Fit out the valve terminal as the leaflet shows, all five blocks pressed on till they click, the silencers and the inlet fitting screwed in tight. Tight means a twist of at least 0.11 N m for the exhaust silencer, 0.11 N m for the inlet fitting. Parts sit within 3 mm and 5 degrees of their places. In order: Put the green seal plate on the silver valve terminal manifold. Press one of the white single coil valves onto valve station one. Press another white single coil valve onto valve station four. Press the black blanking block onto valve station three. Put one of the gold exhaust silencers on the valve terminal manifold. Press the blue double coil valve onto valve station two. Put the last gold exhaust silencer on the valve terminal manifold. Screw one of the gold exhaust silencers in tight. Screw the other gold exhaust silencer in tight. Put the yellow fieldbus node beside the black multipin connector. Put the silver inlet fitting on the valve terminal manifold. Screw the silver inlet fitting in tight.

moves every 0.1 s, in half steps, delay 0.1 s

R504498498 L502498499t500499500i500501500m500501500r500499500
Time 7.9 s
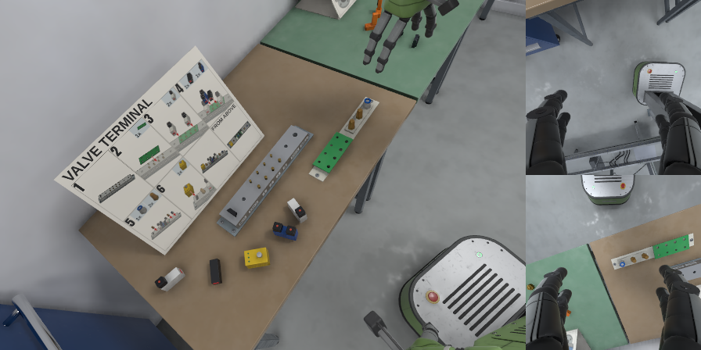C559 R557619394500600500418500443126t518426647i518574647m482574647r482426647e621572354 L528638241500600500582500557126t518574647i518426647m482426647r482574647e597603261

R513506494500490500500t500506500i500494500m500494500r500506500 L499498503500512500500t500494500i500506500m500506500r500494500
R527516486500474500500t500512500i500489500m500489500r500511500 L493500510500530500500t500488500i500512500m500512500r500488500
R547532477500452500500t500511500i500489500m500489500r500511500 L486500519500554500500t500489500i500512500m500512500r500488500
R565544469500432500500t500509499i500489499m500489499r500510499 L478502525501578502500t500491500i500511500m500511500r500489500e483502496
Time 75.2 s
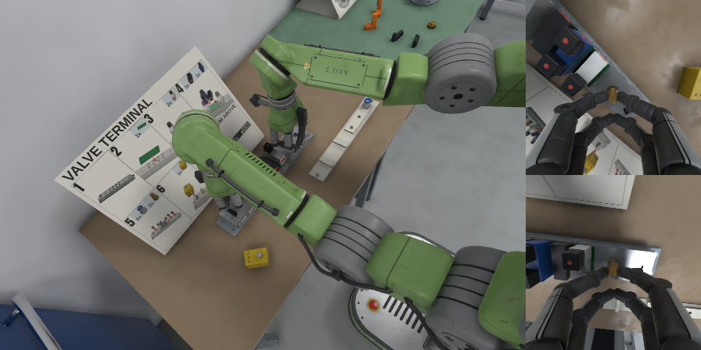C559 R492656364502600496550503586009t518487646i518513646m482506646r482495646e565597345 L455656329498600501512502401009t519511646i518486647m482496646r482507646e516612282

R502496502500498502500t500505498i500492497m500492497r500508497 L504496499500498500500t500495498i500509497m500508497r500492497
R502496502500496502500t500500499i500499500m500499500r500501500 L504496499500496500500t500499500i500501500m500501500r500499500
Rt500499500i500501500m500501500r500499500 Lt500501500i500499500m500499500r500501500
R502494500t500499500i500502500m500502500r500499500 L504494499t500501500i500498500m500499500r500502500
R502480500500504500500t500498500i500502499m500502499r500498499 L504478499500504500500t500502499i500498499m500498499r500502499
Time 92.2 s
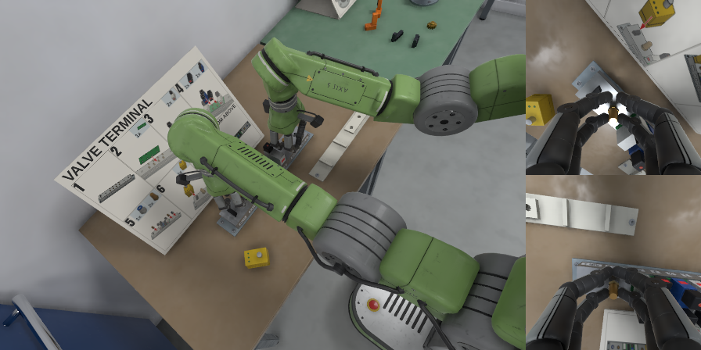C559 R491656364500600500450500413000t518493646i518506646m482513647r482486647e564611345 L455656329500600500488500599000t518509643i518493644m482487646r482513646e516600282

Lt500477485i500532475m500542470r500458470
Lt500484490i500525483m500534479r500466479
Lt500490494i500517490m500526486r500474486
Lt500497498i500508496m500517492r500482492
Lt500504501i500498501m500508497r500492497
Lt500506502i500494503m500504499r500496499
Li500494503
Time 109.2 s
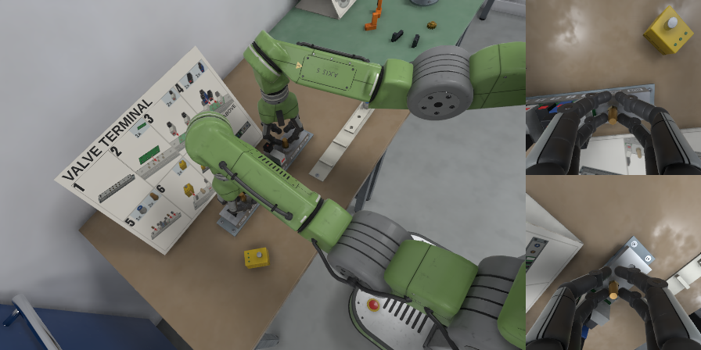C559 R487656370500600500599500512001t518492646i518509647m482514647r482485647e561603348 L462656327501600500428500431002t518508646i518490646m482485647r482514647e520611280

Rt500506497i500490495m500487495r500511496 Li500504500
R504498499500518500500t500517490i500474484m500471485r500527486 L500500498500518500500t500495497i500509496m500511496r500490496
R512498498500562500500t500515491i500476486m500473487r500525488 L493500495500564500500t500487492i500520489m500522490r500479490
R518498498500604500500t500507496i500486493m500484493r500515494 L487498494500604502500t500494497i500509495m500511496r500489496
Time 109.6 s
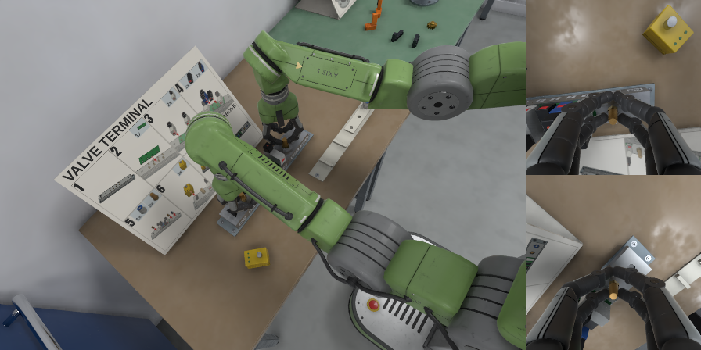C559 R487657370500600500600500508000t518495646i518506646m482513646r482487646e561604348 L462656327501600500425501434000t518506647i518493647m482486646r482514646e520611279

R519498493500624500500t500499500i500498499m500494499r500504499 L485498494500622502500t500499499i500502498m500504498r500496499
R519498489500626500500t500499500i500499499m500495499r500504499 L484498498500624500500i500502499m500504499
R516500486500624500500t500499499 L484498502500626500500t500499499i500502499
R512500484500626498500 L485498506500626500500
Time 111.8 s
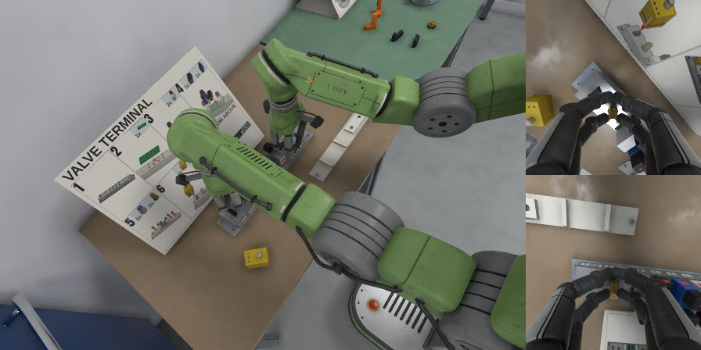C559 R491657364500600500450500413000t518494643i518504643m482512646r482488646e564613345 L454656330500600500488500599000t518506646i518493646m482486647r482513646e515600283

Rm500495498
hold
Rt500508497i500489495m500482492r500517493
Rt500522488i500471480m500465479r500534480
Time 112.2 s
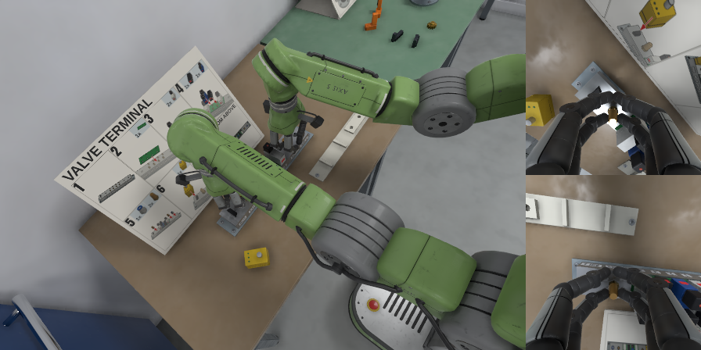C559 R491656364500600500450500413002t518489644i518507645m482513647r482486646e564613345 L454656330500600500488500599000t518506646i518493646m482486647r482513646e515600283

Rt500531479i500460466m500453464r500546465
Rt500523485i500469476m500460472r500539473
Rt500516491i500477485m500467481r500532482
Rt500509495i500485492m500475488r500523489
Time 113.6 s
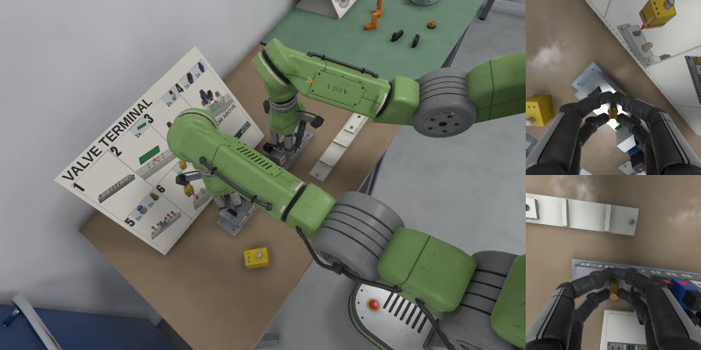C559 R491657364500600500450500413000t518494642i518504643m482512646r482488646e564613345 L454656330500600500488500599000t518506646i518493646m482486647r482513646e515600283

Rt500503498i500493496m500483492r500516493
Rt500500499i500497498m500485494r500513494 Lt500499500i500502500m500504499r500497499
R502500500500496500500t500493501i500507502m500494497r500506498 L502498500500496500500t500504500i500497500m500501499r500499499
R505500505500462500500t500487503i500516504m500501500r500499500 L505498493500462500500t500508501i500493501m500499500r500502500
R506500511500416500500t500487503i500517505m500503500r500498501 L506498487500416500500t500508501i500492501m500498500
R504500518500386500500t500493502i500511503m500503500r500498500 L510500485500386500500t500506501
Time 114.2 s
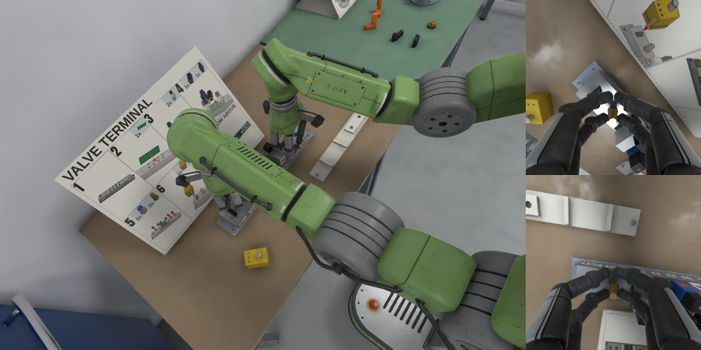C559 R492656364500600500458500409007t518486644i518510644m482513646r482486646e564613345 L455656329500600500479500598003t518510646i518491646m482485647r482514646e516601282

R502498518500376500500t500499501i500503501m500503500 L514500486500376500500i500497500r500501500
R498498518500376500500t500502501i500499500m500501500 L519500487500376500500
R496498517500376500500 L519498491500376500500
R492498513500376500500t500502500i500498500 L522498495498376500500
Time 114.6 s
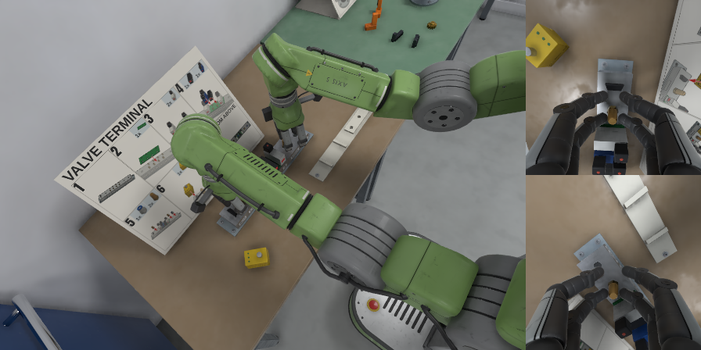C559 R491657368500600500540500408024t518480646i518520647m482516646r482484646e564610346 L457656326500600500413500549015t518516647i518485647m482484647r482516646e518606280

R487498512502374502500t500502500i500498500 L522498499498376498500e506514499
R485498508500376502500 L521498503500376500500e504514501
R484498504500378500500 L517498508500378500500e504516503
R490498501500410500500t500501500i500499499 L515500506500410500500e501512504
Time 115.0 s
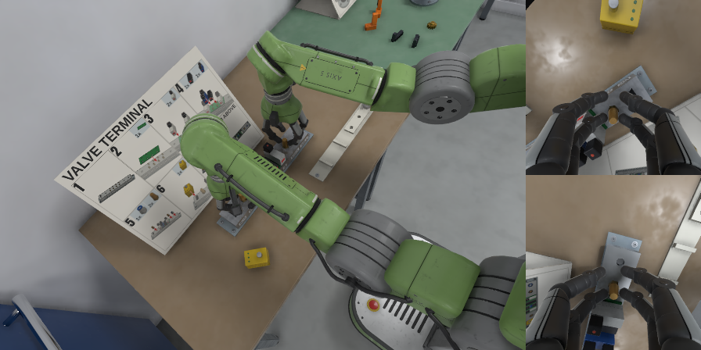C559 R489657370500600500593500462020t518482646i518518647m482516646r482484646e562605348 L460656326500600500403500475015t518516647i518485647m482484647r482516646e520610279

R496496499500458502500 L508500503500458500500
R502498500t500501500i500499500
Rt500501500i500499500 L502500500
hold
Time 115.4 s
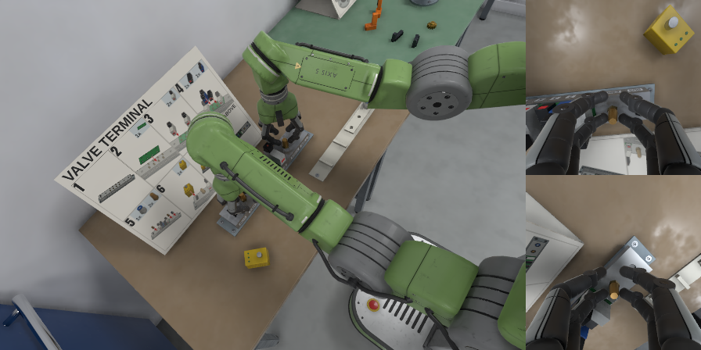C559 R487656370500600500599500512017t518484646i518517646m482516646r482484646e560603348 L462656327500600500428500431015t518516647i518485647m482485646r482516646e521612279

R502498502500500500500
Rt500503500i500496500m500497500r500503500 Lt500495500i500504500r500496500
R502498500t500504500i500495500m500495500r500504500 Lt500494500i500505500r500495500
Rt500504500i500495500r500504500 Lt500494500i500505500
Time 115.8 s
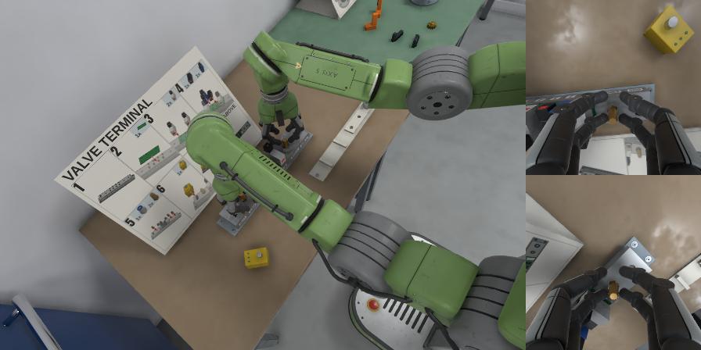C559 R487656371500600500599500512016t518484646i518516647m482516646r482484646e560603348 L462656327500600500428500431015t518516647i518485647m482485646r482516646e521611279

Rt500504500i500495500m500501500r500499500 Lt500494500i500505500r500499500
Rt500504500i500495500m500501500r500499500 Lt500494500i500505500r500501500
Rt500504501i500495500 Li500505500
Rt500504500i500495500 Lt500498499i500502499m500501499r500497499
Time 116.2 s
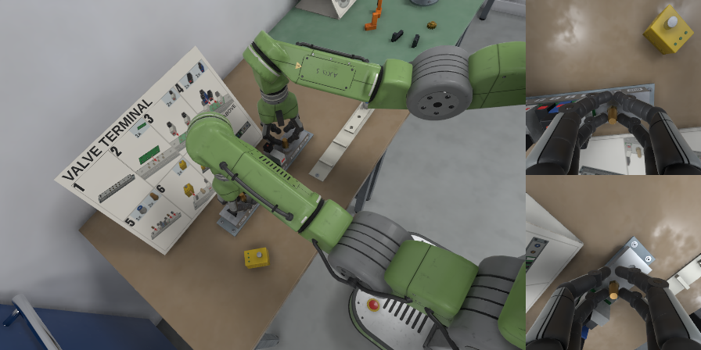C559 R487656370500600500599500512003t518490646i518509647m482515647r482485647e560603348 L462656327500600500428500431000t518507647i518491647m482485647r482514647e521611279

Rt500505500i500496500 Lt500490494i500515492m500516494r500482493
R504500499500514500500t500506497i500490496m500489496r500511496 L500500500500514500500t500489493i500516491m500516493r500482492
R512500498500558500500t500516491i500477486m500475488r500525488 L496498497500558500500t500497499i500505498m500505499r500493498
R518498498500602500500t500508495i500486493m500485494r500514495 L489498493500600500500t500499499i500503499m500503499r500495498
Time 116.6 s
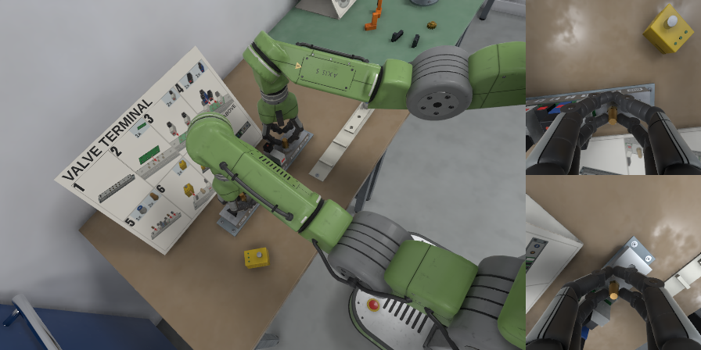C559 R487657370500600500600500509000t518494647i518506647m482514647r482486646e561604348 L462656327500600500426500433000t518504646i518493646m482487646r482512646e521611279

R522498495500622500500t500502499i500495498m500494499r500505499 L485498494500622500500i500502499
R519498491500626500500i500496498 L484498498500628500500
R516498486500626500500t500502499i500497498m500494498 L484498502500626500500
R514500484500626500500 L485498506500626502500
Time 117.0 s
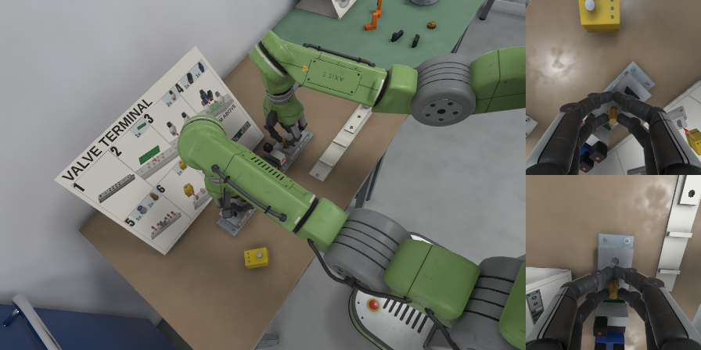C559 R490656369500600500577500436000t518493646i518505647m482513647r482487647e563608347 L459656326501600500400501505000t518506646i518493646m482486646r482513647e519608280

R510500483500626500500 L487498510500626502500
R506500481500624498500 L490498513500626502500
R502500482498626498500 L492498515500626500500
R500500484498612500500 L496498515500612500500
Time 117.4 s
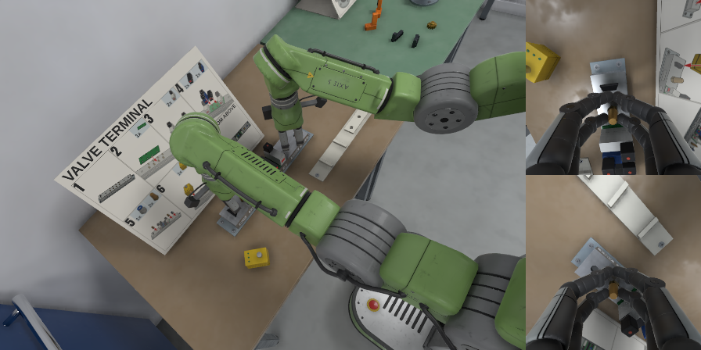C559 R492657366500600501500501400000t518493646i518506646m482513647r482486647e565611345 L455656327500600499440501580000t518506646i518492646m482486646r482513646e516603281

R501500490500566500500 L499498508500566500500
R501498496500524500500 L503498504502524502500
L502498500
hold
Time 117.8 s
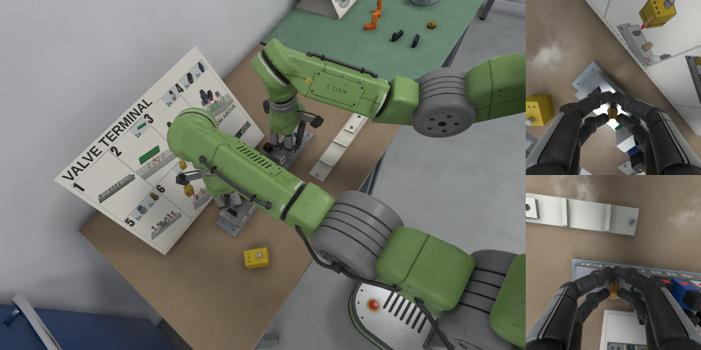C559 R491657364500600500450500413000t518493646i518506646m482513647r482487647e564613345 L454656330500600499488501599000t518506646i518492646m482486646r482513646e515600283

Rt500502499
hold
R504500499500498500500t500500499i500498499m500495498r500505498 L502498498500498500500t500500499i500501499m500503499r500496498
R504500499500494500500t500495500i500504500m500498499r500502499 L502498498500496500500t500505500i500497500m500501500r500499499
R505500505500462500500t500491501i500510501m500502500r500499500 L505498493500462500500t500509501i500492501m500499501r500502500
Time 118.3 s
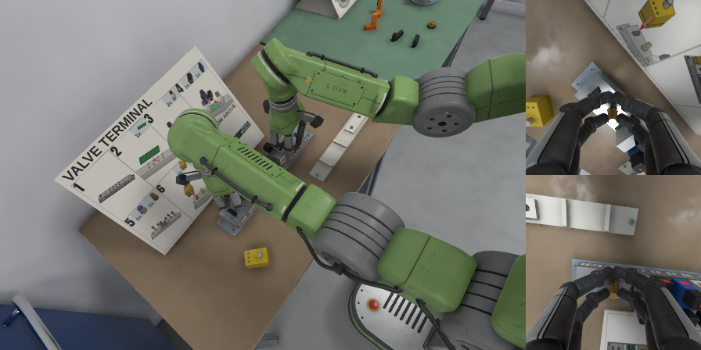C559 R491657364500600500450500413000t518493646i518506646m482513647r482486647e564613345 L454656330500600500488500599000t518506646i518492646m482486646r482513646e516601282

R508498511500416500500t500492501i500511501r500498500 L506498487500416500500t500509501i500492501r500502500
R506498517500386500500t500495500i500507501m500502500 L510500485500384500500t500505501r500502501
R503498520500376500500i500503500 L514500484500376500500i500498500r500501500
R496498519500376500500 L519498487498376500500
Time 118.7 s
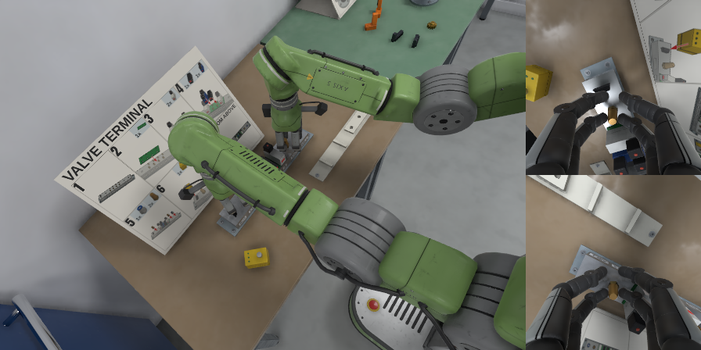C559 R492657365500600500486500401014t518484647i518515647m482515647r482484647e564612346 L455656328500600500452500588013t518515647i518486647m482484647r482515646e517603281

R494498515500376500500 L519498491500376498500
R490498513500376502500t500501500i500499500 L520498497500376500500e508514497
R487498512500376502500 L520500499500376500500
R485498508500376502500 L521498503500376500500
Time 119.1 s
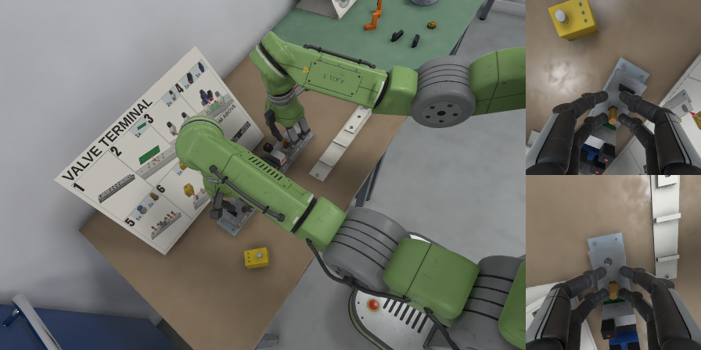C559 R490657369501600500575499434017t518484646i518516647m482515647r482484647e563608347 L458656326500600500400500508015t518515647i518485647m482484647r482515646e519608279

R486500504500376502500 L519500506500378498500
R490498501500410502500 L513498506500412498500
R496496501500458502500 L508498503500458500500
hold
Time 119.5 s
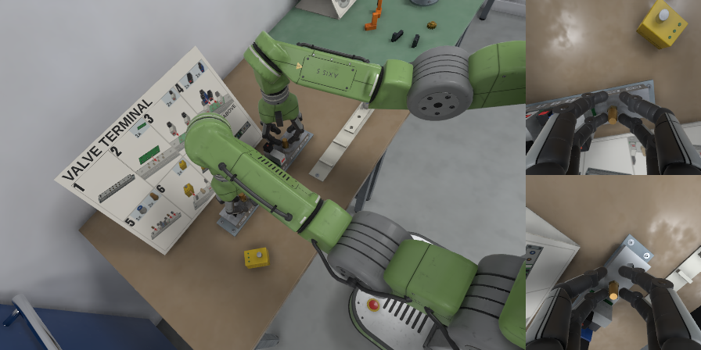C559 R487657370500600500600500508015t518484646i518515647m482516647r482484647e561603348 L462656327500600500425500434015t518515647i518485647m482485647r482515646e521611279

hold
Ri500498500m500499500r500502500 Lt500498500i500501500m500500499r500499500
Rt500504500i500495500m500495500r500506500 Lt500494500i500505500r500495500
Ri500495500
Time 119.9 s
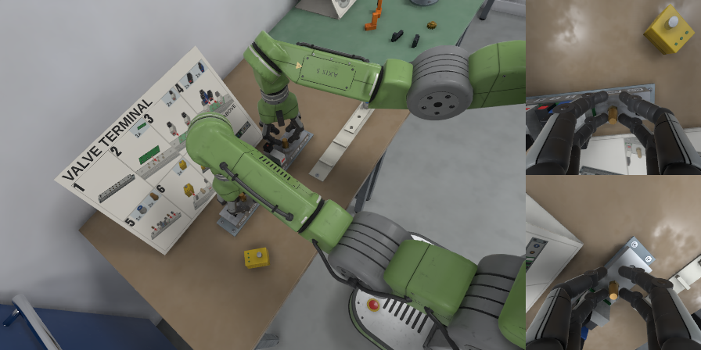C559 R487657371500600500599500512014t518485646i518514647m482515647r482485647e561603348 L462656327500600501428500431013t518514647i518485647m482486646r482515646e521612279

Rt500504501i500494500m500498500r500501500 Lt500494500i500505500m500499500r500495500
Rt500504500i500494500m500500499r500500499 Lt500494500i500505500r500501500
Rt500505500i500494500 Lt500495500i500505500
Rt500506500 Li500505500
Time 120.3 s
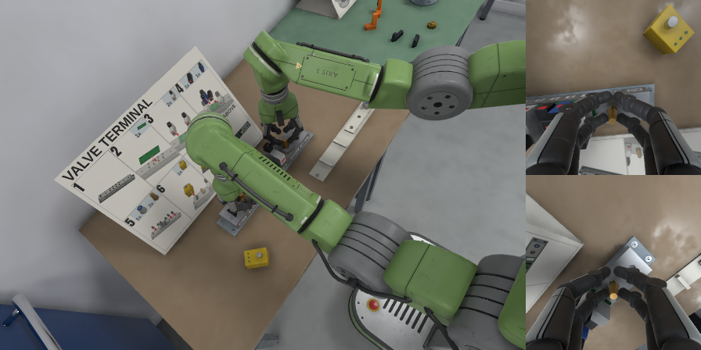C559 R487657371500600500599500512003t518489647i518509647m482514647r482486647e561603348 L462656327500600500428500431001t518507647i518490647m482485646r482513647e521612279

Rt500505500 Lt500495497i500507497m500506498r500491497
Rt500505497i500490495m500490496r500510496 Lt500485491i500520488m500520491r500476489
R508498499500534500500i500490495m500490497 L498500498500534500500t500492496i500510494m500510496r500487495
R516498498500582500500t500501498i500494497m500495498r500506498 L491498495500582500500t500498499i500503498m500503499r500494498
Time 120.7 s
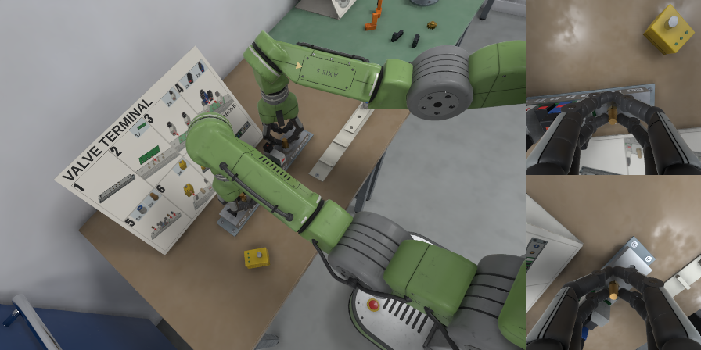C559 R487657371500600500599500510000t518493647i518506647m482513646r482487646e561603348 L462656327500600500427500432000t518504646i518493646m482487646r482512646e521612279

R520498495500616500500 L487498494500616500500i500503499
R519498491500624500500 L483498496500626500500r500494498
R517500490500626500500 L484498500500628500500t500498499
R514500486500626498500 L484498504500626502500
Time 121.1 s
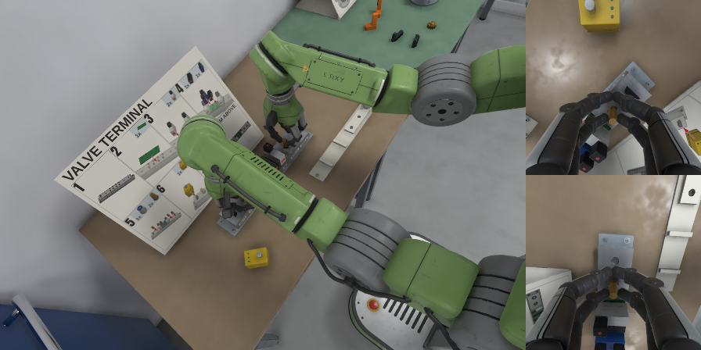C559 R490657369500600500577501436000t518492646i518505646m482513646r482486647e563607347 L459656326501600500400501504000t518505646i518492646m482486646r482513647e519608279

R512500484500626498500 L487498508500626502500
R510498483500626500500 L487500512500626502500
R506498481500624500500 L492498515500626500500
R502500482498622500500t500502499i500496498 L494498517500624500500i500503498
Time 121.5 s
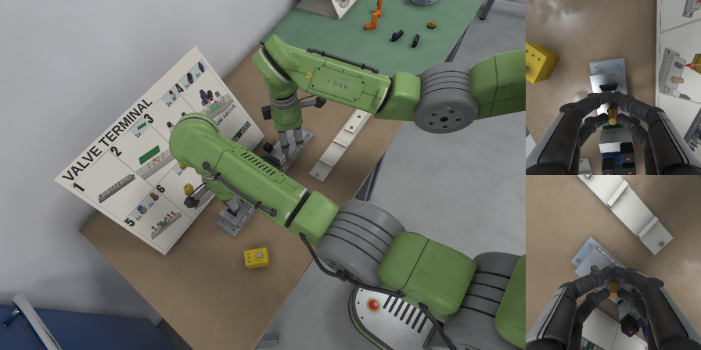C559 R492657366500600501499501400000t518492646i518505646m482513646r482487647e565611346 L455657328501600500441501580000t518505646i518492646m482486646r482512646e517604281

R500500486498590500500m500495499 L498498512500590502500
R501500494500544500500 L501498504502542502500
hold
hold
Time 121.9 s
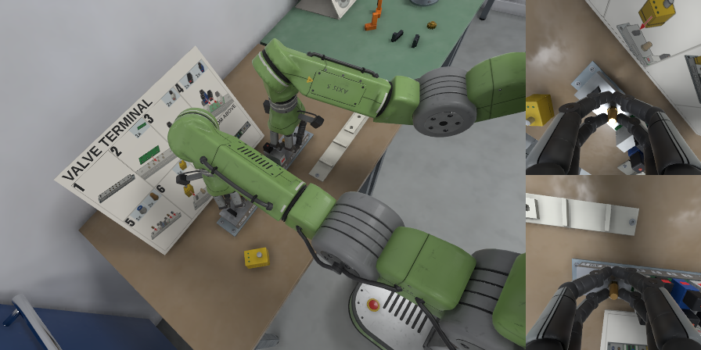C559 R492657364500600500450500414000t518492646i518505646m482514646r482487647e564612345 L455656330500600500488500599000t518505646i518492646m482485646r482512647e516601283

R502500500500496500500 L502500498500498500500
R502498502500488500500t500501500i500498499m500496499r500504499 L504498497500488500500t500500499i500502499m500503499r500495498
R505498505500454500500t500497500i500504500m500499500r500501500 L505498491500448500500t500505500i500497500m500501500r500499499
R508500511500414500500t500493500i500510500m500501500r500499500e501498504 L508500485498406500500t500510501i500493501m500499501r500502500e505510493
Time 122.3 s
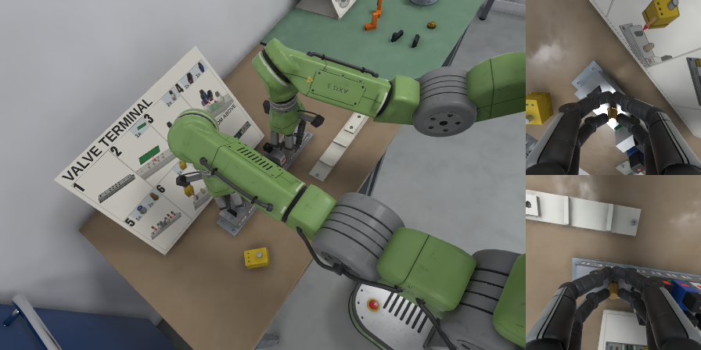C559 R492657364500600500455500411000t518492646i518505646m482513646r482486647e564612345 L455656329500600500481500598000t518506646i518492646m482485646r482512647e516601282

R506500515500392500500i500510500m500502500r500498500e501502504 L512498482498382500500t500510501i500492501r500503500e507514491
R502498518500388500500m500502500 L514498486500376500500e509518491
R496496517500388500500 L517498490500376500500t500502500i500498500r500501500
R494498515500388500500 L519500493500376500500
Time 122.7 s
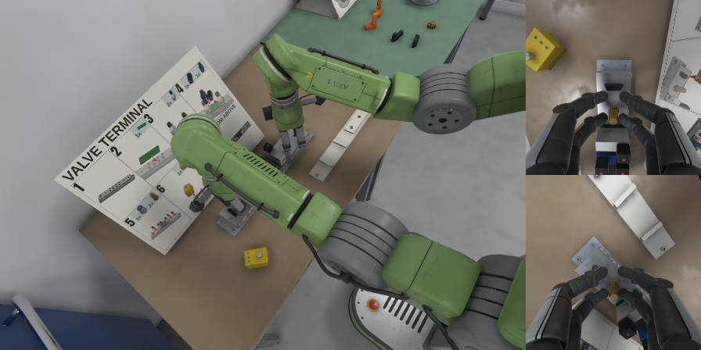C559 R492657367500600500518500402013t518485646i518514646m482515647r482484647e564612346 L456656327500600500422500562015t518516647i518485647m482484647r482515647e517604280

R494500513500388500500 L522500495500376500500
R491498511500388500500 L520498499500374500500
R487496510502388502500 L521498505500376498500
R487498506500396502500 L517498508500384498500
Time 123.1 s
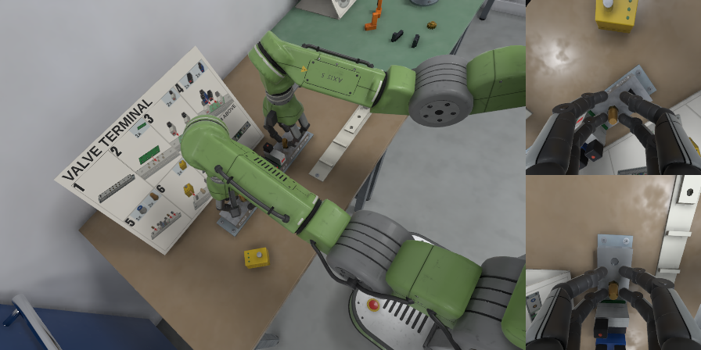C559 R490657370501600500583499444015t518485646i518516646m482516647r482484647e562608348 L460656326500600501402500479016t518516647i518484646m482484647r482516647e520609279

R494498503500432502500 L511498507500424500500
R500498500 Lm500499500
hold
R502500500500500500500 L504500499
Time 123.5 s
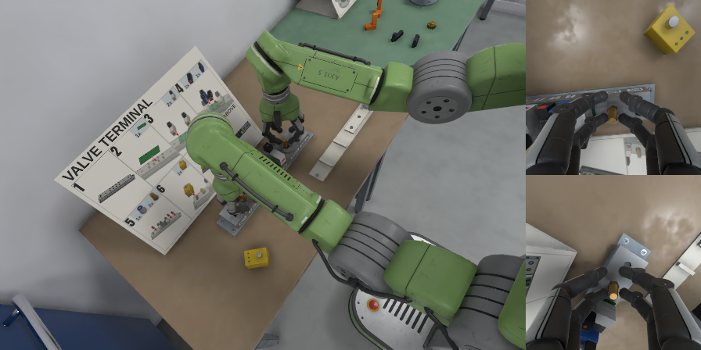C559 R488657371500600500600500491015t518485646i518516646m482516647r482484647e561606348 L462656327500600501428500431016t518516647i518484646m482485647r482516647e521612279

hold
hold
Rt500502500i500498500m500497500r500504500 Lt500497500i500503500m500499500r500497500
Rt500504500i500496500m500495500r500506500 Lt500494500i500505500m500500499r500495500
